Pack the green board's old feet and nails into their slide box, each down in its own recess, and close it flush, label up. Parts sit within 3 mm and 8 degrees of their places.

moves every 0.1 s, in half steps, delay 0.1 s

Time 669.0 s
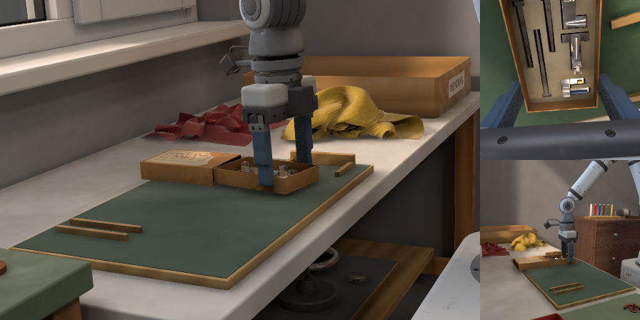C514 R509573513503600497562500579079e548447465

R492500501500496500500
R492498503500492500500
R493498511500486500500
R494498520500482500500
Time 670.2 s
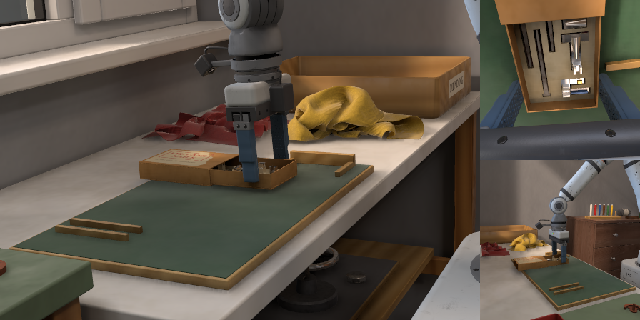C514 R503573520505600498549500587079e544450469

R455498514500508500500
R446500521
R452500526502502502500
R464500521
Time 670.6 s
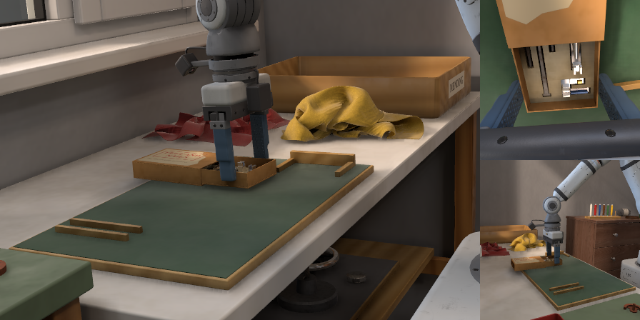C514 R494573524504600498552500585079e538454473

R477500514
R489498507
hold
hold
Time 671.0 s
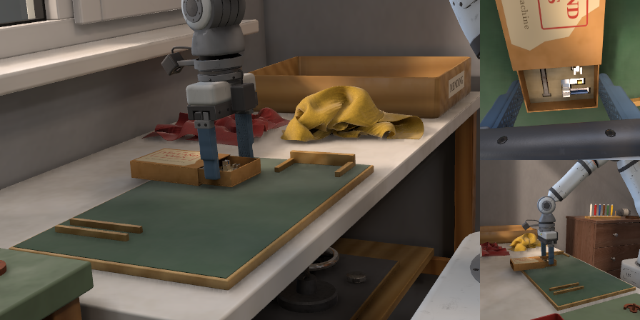C514 R490573526504600498552499585079e536455474

hold
R500500500500502500490
R498500500500502500510
R498500500500502500507
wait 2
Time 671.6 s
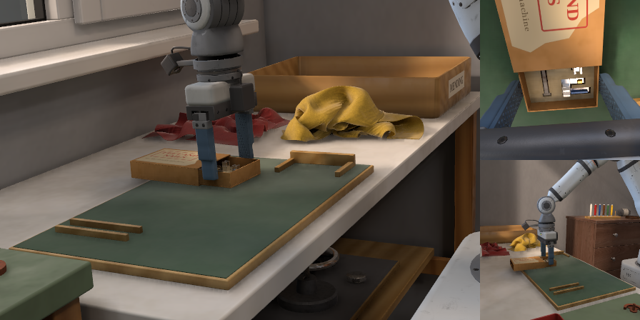C514 R490574526504600498553499585087e536455474

R504500498
R515500491502500504500
R526502484505500509500
R536502477
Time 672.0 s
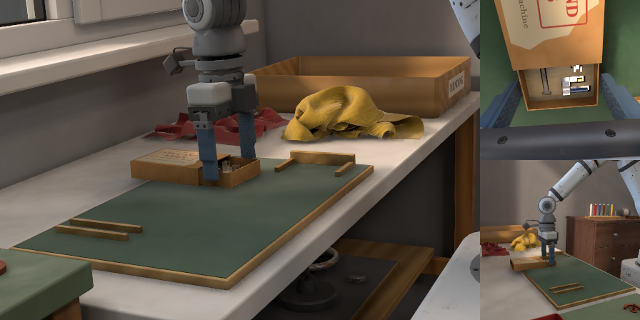C514 R493574524501600500553500585086e539453472

R541502473
R530502481
R515500491
hold
